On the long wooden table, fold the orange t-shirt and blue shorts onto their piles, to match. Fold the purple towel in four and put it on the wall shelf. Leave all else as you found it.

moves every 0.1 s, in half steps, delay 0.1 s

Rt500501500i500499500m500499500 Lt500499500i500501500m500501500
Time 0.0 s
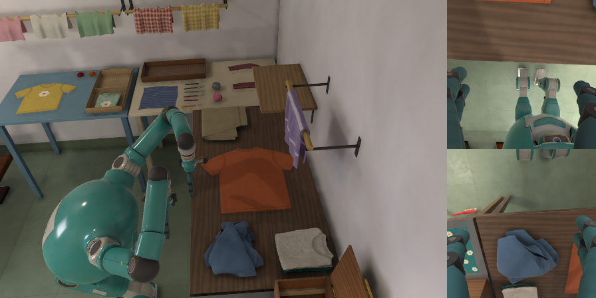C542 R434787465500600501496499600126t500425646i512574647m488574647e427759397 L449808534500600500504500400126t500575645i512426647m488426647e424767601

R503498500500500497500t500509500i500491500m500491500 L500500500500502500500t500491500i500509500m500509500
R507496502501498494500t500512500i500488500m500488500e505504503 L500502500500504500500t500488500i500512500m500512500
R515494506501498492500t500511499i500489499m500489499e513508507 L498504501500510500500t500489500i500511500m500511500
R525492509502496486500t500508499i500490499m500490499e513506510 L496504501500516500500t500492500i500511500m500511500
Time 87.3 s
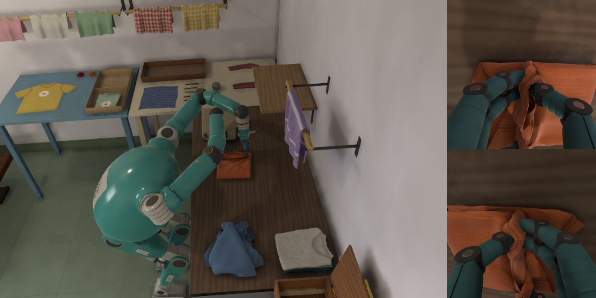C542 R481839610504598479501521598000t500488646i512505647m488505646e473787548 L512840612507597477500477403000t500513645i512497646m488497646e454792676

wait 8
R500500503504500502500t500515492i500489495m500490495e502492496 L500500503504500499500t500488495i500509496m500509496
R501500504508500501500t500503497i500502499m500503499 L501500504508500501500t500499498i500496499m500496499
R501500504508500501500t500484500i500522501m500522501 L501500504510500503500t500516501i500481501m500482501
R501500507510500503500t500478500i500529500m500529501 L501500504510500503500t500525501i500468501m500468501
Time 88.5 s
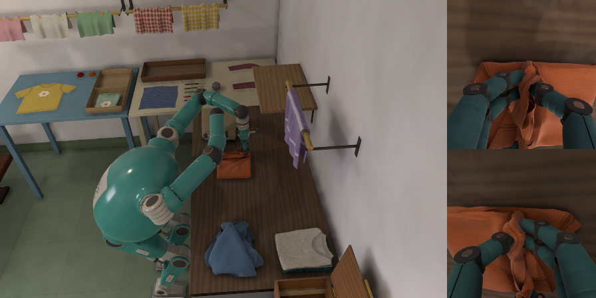C542 R481839610504598483501517599003t500487645i512507646m488507646e474786546 L512840613506598481500481402003t500514644i512494646m488494646e456792675

R501500507510500503500t500474500 L499500506510500500500t500525501i500471501m500472501
R499500506510500500500t500485499i500517499m500517499 L499500506510500500500t500513500i500481500m500481500
R499500506510500500500 L499500506510500503500
R501498507508500501500i500504500 L499500506510498503500
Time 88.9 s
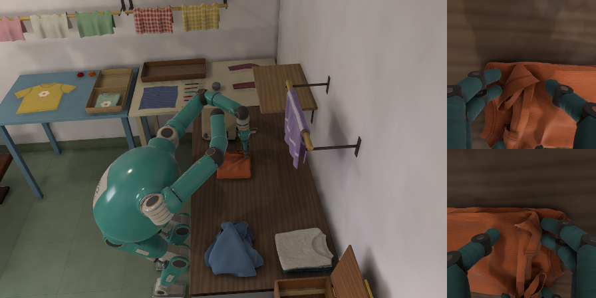C542 R481839612503599490501510599056t500462645i512535647m488535647e477786544 L512840615506599488500488401058t500539646i512464647m488464647e458792673

R502498506508500501500 L499498506511498501500
R499498506510500503500 L499498506511500501500
R501498504510500503500 L501498504508500501500
R502498506508500501500 L499500506508500501500
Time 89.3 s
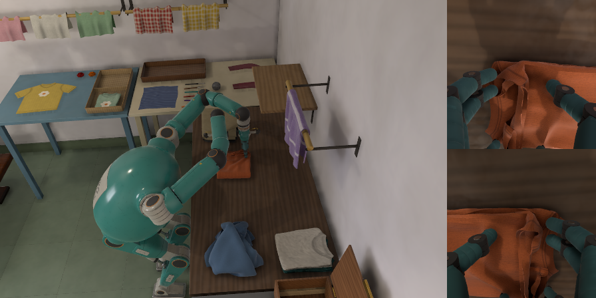C542 R481839613502600497501503600060t500461645i512538647m488538646e479786541 L512840616504600496501496400060t500540646i512462647m488462647e460791672

R501498507508500501500 L499498506511500501500
R499498506510498500500 L499498506511500501500
R499498506511498501500 L502498506508500501500
R501498504510500503500 L501498507510500503500
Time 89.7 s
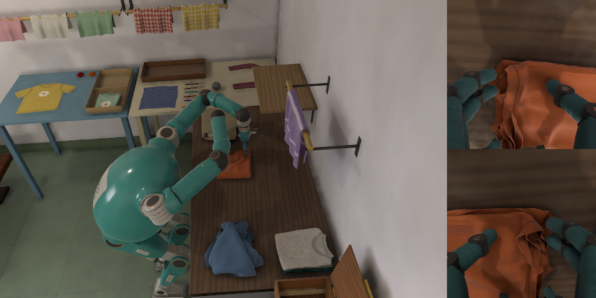C542 R481839615502600504500496600060t500461645i512538647m488538646e481786539 L512839617503600503501503400060t500540646i512462647m488462647e462791670

R499498506508500501500 L499498506511500501500
R499498506508500501500 L499496506510500500500
R499498506508500501500 L499496506508500501500
R501496504508500501500 L501496504510500503500
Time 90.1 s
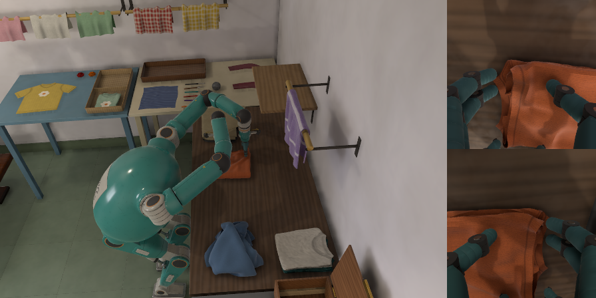C542 R481838616501600510500490600060t500461645i512538647m488538646e482786537 L512839619503600509501509400060t500540646i512462647m488462647e463790669

R501496504510500503500 L501496502510500503500
R501496504510500503500 L500496500511500501500
R501498502508500501500 L500498500511500501500
R500498500508500501500 L499498498508500501500
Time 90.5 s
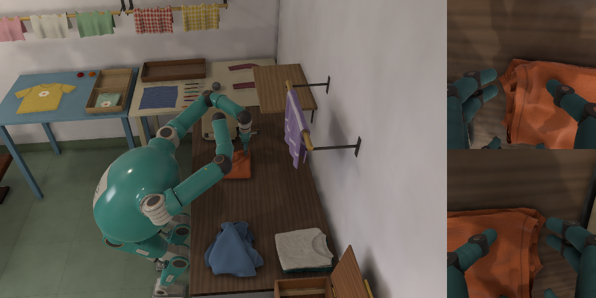C542 R481837617500599517501483599060t500461645i512538647m488538646e485787533 L512838620501598518501518402060t500540646i512462647m488462647e466790666

R499498498506500501500
hold
R500500500
hold
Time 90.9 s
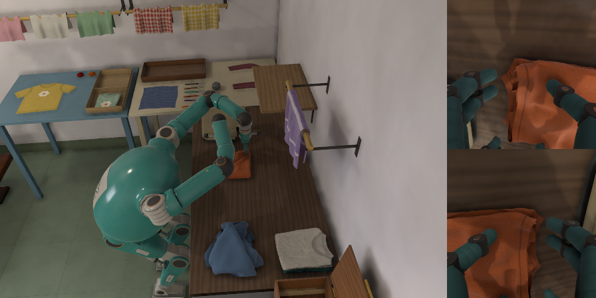C542 R481837617500598520501480598060t500461645i512538647m488538646e486788532 L512837619501598520501520402060t500540646i512462647m488462647e467790666

Rt500504500i500496500m500496500 Lt500496500i500504500m500505500
R500492497t500505500i500495500m500495500 L500494497t500495500i500505500
R499484493t500501500i500499500m500499500 L501486492t500499500i500501500m500501500
R499476483t500504500i500497500m500497500e504480482 L501476482t500494499i500504499m500504499
R501474472t500502500i500499500 L501474472501500502500t500499500i500501500m500501500e514478479
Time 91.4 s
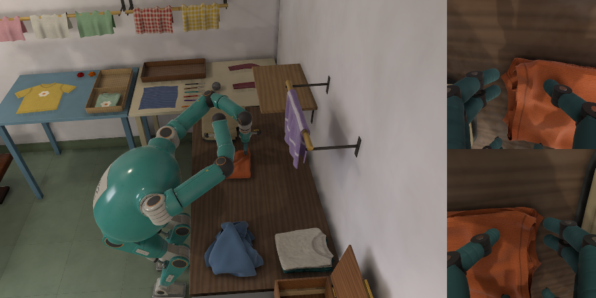C542 R481835616500598520501480598054t500464645i512535647m488535646e486785530 L512835618501598520501520402054t500536646i512465647m488466647e468789664

R501482459503502500500t500504500i500496500m500497500 L499482460503502500500t500496499i500504499m500504499e518470471
R499492453t500500501i500499500m500499500 L500492452503502500500t500501500i500501500m500499500e520470467
R499498447t500499500 L500498444503502500500m500499500e525474460
R500498444500502500500t500499500i500501500 L500498439503502500500i500499500e530480454
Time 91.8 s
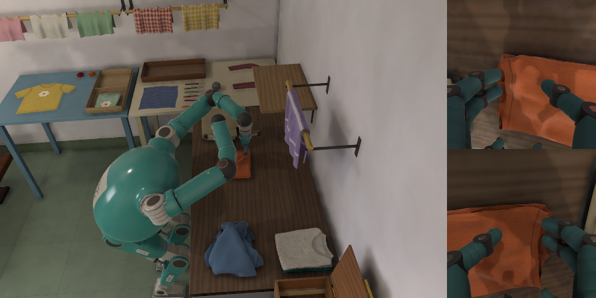C542 R481832607500598522501478598049t500467646i512532647m488533646e490783520 L512832609501598522500522402049t500533645i512468646m488468646e473782657

R500498439 L498500433501504502500
R499500437501502502500 L497502434501504502500e529486449
R499500440501502502500 L498498436e522474447
R499500440503502500500 L497498434503502500500e524482446
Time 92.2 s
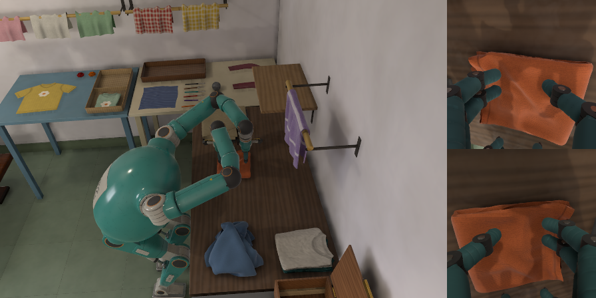C542 R481832594500597523503477597050t500466645i512533647m488533646e494783507 L512832595500597523497523403050t500534645i512467646m488467647e479778646

R498500443503502500500 L496502437503504500500e527494443
R499506447503502500500 L498508438503502500500e524496446
R499514453503500500500 L499514447503500500500
R498516458504500502500 L497518454503500500500
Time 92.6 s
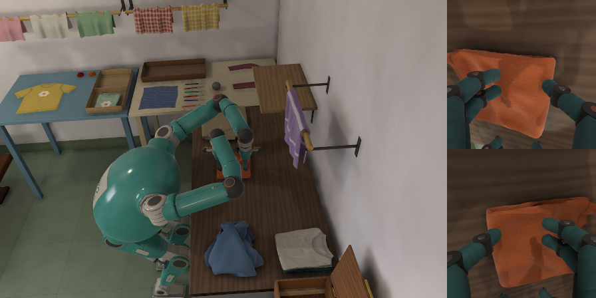C542 R480832582501597525504475597050t500466645i512533647m488533646e496785494 L512833582501597526496526403050t500534645i512467646m488467647e484777634

R499514470 L499516466503500500500
R501508482 L500510480
R499504493 L499504493
hold
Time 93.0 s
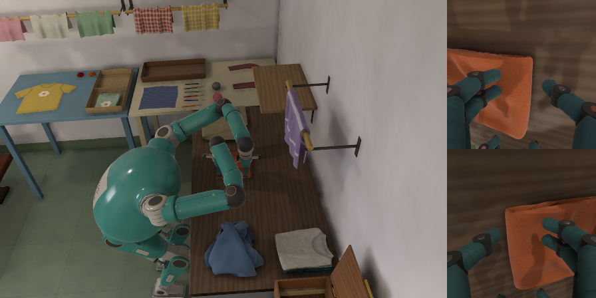C542 R480835576501596527504473596050t500466645i512533647m488533646e497787489 L511836575500596528496528404050t500534645i512467646m488467647e486778629

hold
hold
R501504502t500505500i500495500m500495500 L501504502t500495500i500504500m500505500
R501508502 L501506504499500498500
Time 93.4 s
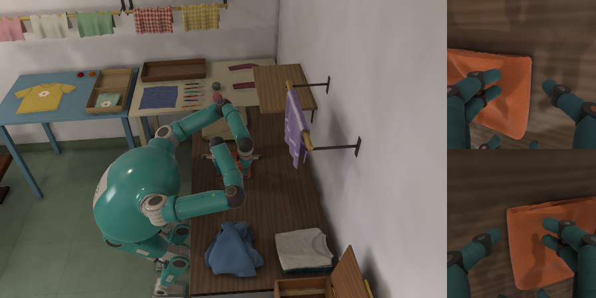C542 R480835576501596527504473596048t500467645i512532647m488532646e497787489 L511836575500596527496527404049t500533645i512468646m488468647e486779629

R501512502497500500500t500501500i500499500m500499500 L501512507497500500500t500499500i500501500m500501500
R500516503494500499500t500505499i500496499m500497500 L500516510494500499500t500496499i500503499m500503499
R500518503494500499500t500501500i500499500m500500501 L500520510493500501500t500498500i500502500m500501500
R500520503494500499500t500504500i500497500m500497500 L499518508t500496500i500503500m500504500
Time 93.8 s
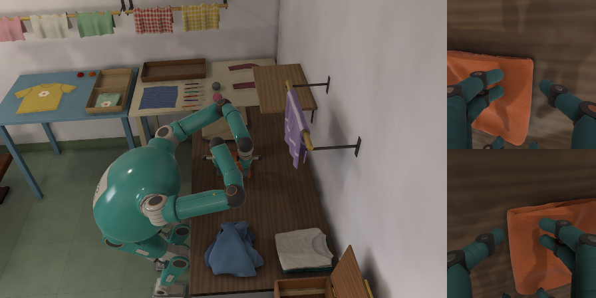C542 R480839577501597524504476597039t500472645i512528646m488529647e497788491 L511839577501597524496524403040t500529645i512471646m488472646e486780633

R500520503t500499500i500500501m500499500 L499520506497500500500t500492499i500506500m500507499
R500520503t500499500i500501500 L500520503t500501500i500500501m500500501
R500520503i500501500 L500520503m500498501
R500518503 L500520503
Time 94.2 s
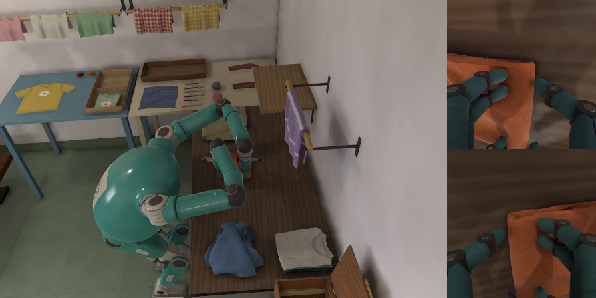C542 R480842577501597522504478597039t500471645i512528647m488528647e498789493 L511843578501597523496523403035t500526645i512474647m488474647e486782634

R498514501 L501516502i500499500m500498500
R500510500 L501512502
R500506500
hold
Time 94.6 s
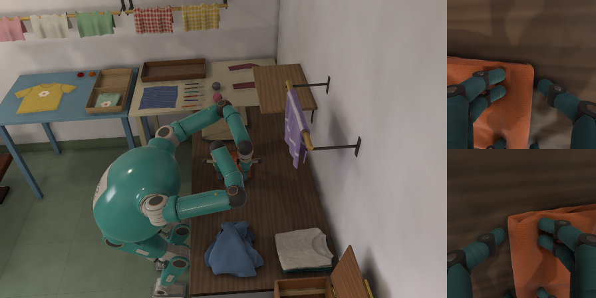C542 R480845577501597522504478597040t500471645i512528647m488528647e498791493 L511846578501597523496523403040t500529645i512472647m488472647e486784634

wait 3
R501504502 L500504500
Rt500499501
Li500499500
L500506503t500501501
Lm500500499
R500506500
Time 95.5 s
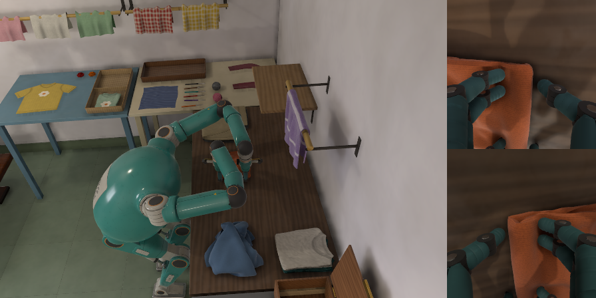C542 R480845577501598522504478597040t500471646i512528647m488528647e498791493 L511846578501597522496522403040t500529645i512472647m488472647e486784635

Ri500500499
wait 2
Lm500500501
Rt500498500
Ri500500501 Lt500502501
hold
Li500500499
Rt500498501
R500504503t500504501i500495500m500495500 Lt500495500i500505500m500506500
R499504506 L499506506i500504501
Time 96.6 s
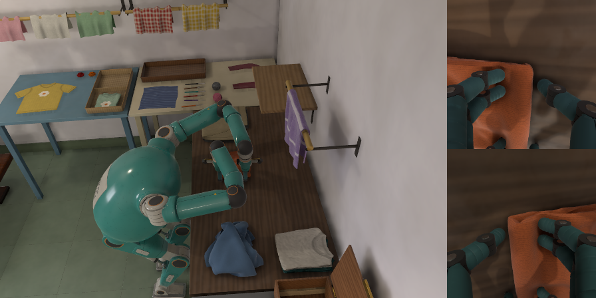C542 R480845577501598522504478597039t500471645i512528647m488528647e498791493 L511846578501598522496522403039t500529646i512472646m488472647e486784635

R501506507t500505500i500495500m500495500 L502506509t500495500i500504501m500506500
R502506509t500506500i500495500m500495500 L502506509t500495500i500505500m500506500
R502504509t500505500i500495500m500495500 L502506509t500495500i500505500m500506500
R501504507t500505500i500495500m500495500 L500506510t500495500i500505500m500506500
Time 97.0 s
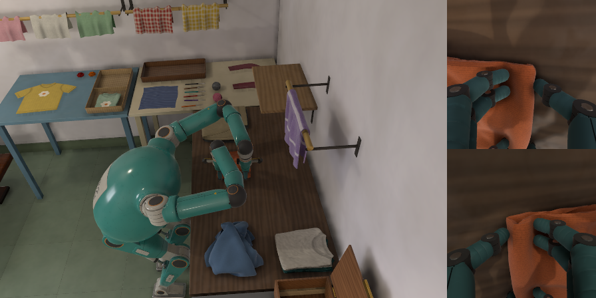C542 R480846579501598522504478597025t500478646i512521647m488521647e498791495 L511847580501597523496523403025t500521645i512478647m488480647e486784636

R501504507t500505500i500495500m500495500 L500506510t500495500i500505500m500506499
R501506507t500505500i500495500m500495500 L501506507t500495500i500505500m500506499
R501506507t500505500i500495500m500495500 L501506507t500495500i500505500m500506500
R501504507t500505500i500495500m500495500 L502506509t500495500i500505500
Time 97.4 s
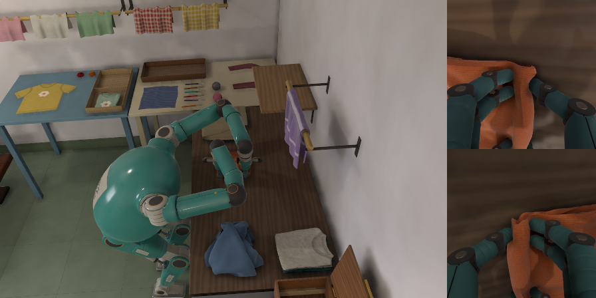C542 R480846580501597522504477597015t500483646i512516647m488516647e498792496 L511847581501597523496523403015t500516645i512483647m488485647e485785637

R501506507t500505500i500495500m500495500 L502506509t500495500i500505500m500505500
R501506507t500506500i500495500m500495500 L501508507t500495500i500506500m500506500
R501506507t500506500i500495500m500495500 L502508509t500499500i500506500m500506500
Rt500502499i500494500m500495500 L502508509t500499499i500507499m500502499
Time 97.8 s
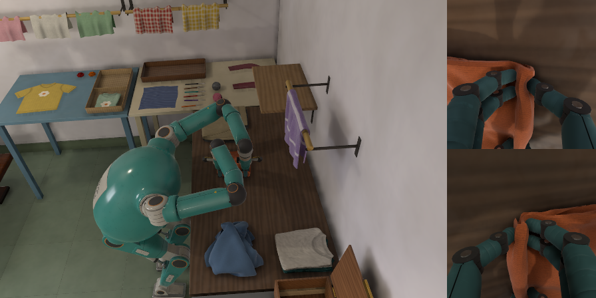C542 R480846582501597523504477597008t500487647i512512647m488511647e498792497 L511847582501597523496523403010t500515647i512487648m488488647e485785638

R501506504i500494500m500494500 L501508507i500507499
Ri500493499m500493499 Li500507499
Ri500492499m500493499 L501506504i500504499
Rt500506498i500496498m500497498 Lt500492497i500506497m500504499
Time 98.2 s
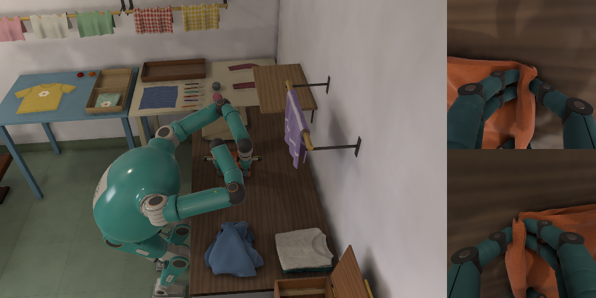C542 R480845582501597523504477597007t500484647i512508648m488508648e498792497 L511846583501597523496523403010t500517646i512490648m488489646e485785639

Rt500512495i500492496m500492496 Lt500486494i500510495m500508497
Rt500518493i500488494m500488495 Lt500482492i500513494m500512495
Rt500519492i500486494m500487494 Lt500484493
Lt500486494
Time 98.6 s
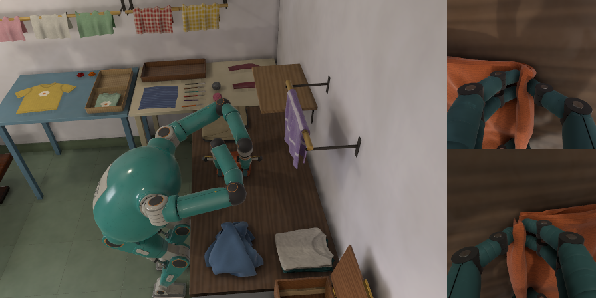C542 R481845582501597523504477597004t500486646i512508647m488508647e498792498 L511846583501597523496523403004t500512644i512491647m488490646e485785639

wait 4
R500506500498500501500
hold
hold
hold
R499498498e501508502 L501500502e501506504
R499486498e501508502 L501486502e502506503
R500472500e498500504 L500472500m500510496e500496503
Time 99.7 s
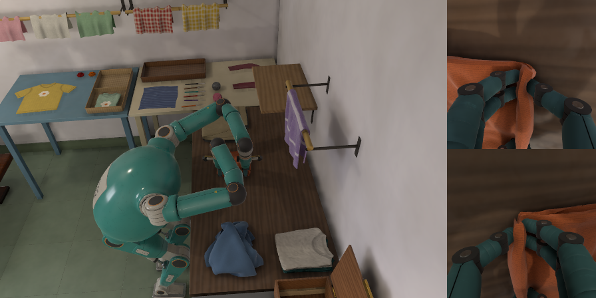C542 R480844582501597522504478597004t500486646i512508647m488508647e498793498 L512845583501597523496523403003t500512644i512492647m488490646e485785639

R500460500e497490505 L500460500e498488501
R500458500e495484504 L502456499e499482498
R501454502e494478502 L502454499e497476500
R500454500e494472502 L500454500e496470498
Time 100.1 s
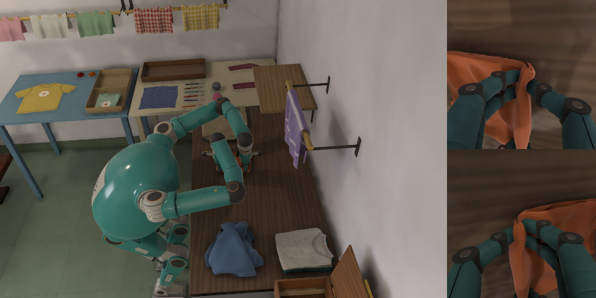C542 R481835582501597522504478597004t500486646i512508647m488508647e497789498 L512835583501597523496523403003t500512644i512492646m488491646e484781639

R500460500499500498500e494472502 L500460500e496472498
R500462500e494472502 L500462500499500498500e496470498
R500456500e493468501 L500456500e494464499
R500454500e494464499 L500454500e496462498
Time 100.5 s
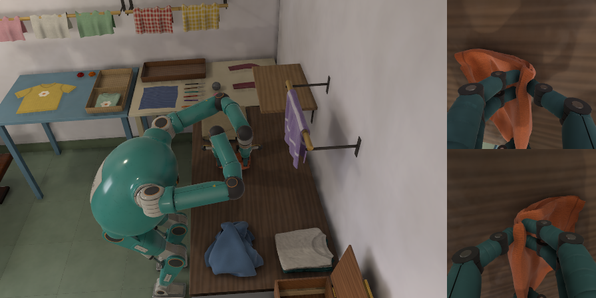C542 R481825582501598522504478598004t500486646i512508647m488508647e496782499 L512826583502597522496522403003t500512644i512492646m488491646e483774639

R500462500e494470499 L500462500e495468497
R500466500e494474499 L500468500e498474497
R498464501502500499500e492470499 L500464500e495468497
R498456501e492462499 L502456499e493460495
